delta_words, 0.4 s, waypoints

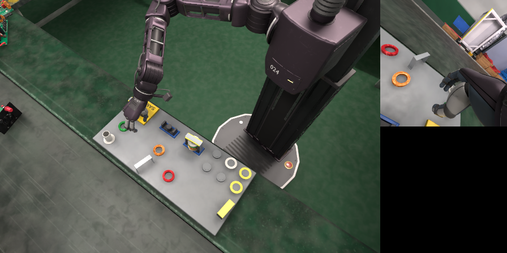R -180 775 439, -1 100 -1, -68 -2 -74, 37, tips 12 14 104, 20 64 105, 5 64 105, -8 35 54, -18 32 49. Base. Camera 1617, 0 87 48, 100 0 0

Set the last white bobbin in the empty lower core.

R left 123 down 3 near 23 tipaway 1 cw 4 tipright 1 close 1t500499500i500500500m500500500r500499502l500501502 B500500500
